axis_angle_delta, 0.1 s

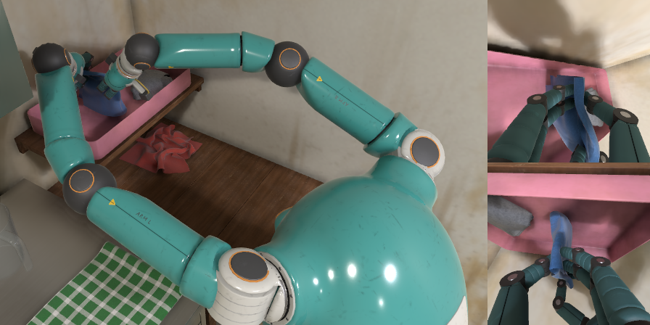R 694 112 1157, 69 7 -72, -29 94 -18, 2, tips 0 -24 144, 12 -5 144, -12 -4 144. L 777 144 1162, 61 -44 -66, 7 -79 60, 2, tips 0 24 144, 12 4 145, -12 5 144. Base. Camera -266 534 1848, 54 -49 -68, -66 -75 2

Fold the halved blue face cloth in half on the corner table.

right position: 0.8 -2.9 3.1; rotation: 0.90 0.44 0.00 5.0; gripper: 0.0; thumb: 0.0 0.1 0.0; index: 0.0 0.0 0.0; middle: 0.0 0.0 0.0
left position: 0.9 -2.9 3.0; rotation: -0.63 -0.78 0.00 5.8; gripper: 0.0; thumb: 0.0 -1.1 -0.4; index: 0.0 0.7 -0.4; middle: 0.0 0.6 -0.4
base: 0.0 0.0 0.0
